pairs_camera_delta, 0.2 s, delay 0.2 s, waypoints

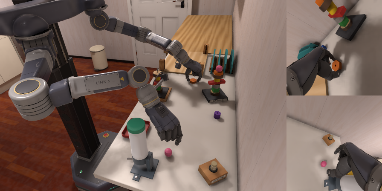R 87 144 650, 8 81 58, 69 37 -61, 41, tips 16 8 124, 15 85 125, 6 44 74, -10 41 66, -21 39 60. L 298 -95 1097, 12 67 73, -97 -7 22, 24, tips 15 -19 125, 15 -73 126, 6 -44 74, -10 -40 66, -21 -39 59. Base. Camera 609, -8 -81 -59

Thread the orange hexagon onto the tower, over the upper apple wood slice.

R: position x=-1 y=+1 z=+0 rotation rx=+0.4 ry=-0.4 rz=-0.1 grip=-1 thumb thumb_x=+0 thumb_y=+0 thumb_z=+0 index index_x=-1 index_y=+0 index_z=+0 middle middle_x=+0 middle_y=+0 middle_z=-1 ring ring_x=+0 ring_y=+0 ring_z=+0 little little_x=+0 little_y=+0 little_z=+0 | L: position x=+1 y=+2 z=+2 rotation rx=-0.1 ry=-0.1 rz=-0.2 grip=-17 thumb thumb_x=+0 thumb_y=-6 thumb_z=-1 index index_x=+0 index_y=+8 index_z=-2 middle middle_x=+0 middle_y=+0 middle_z=+0 ring ring_x=+0 ring_y=+0 ring_z=-1 little little_x=+0 little_y=+0 little_z=+1 | base forward=+0 left=+0 turn_left=+0.0
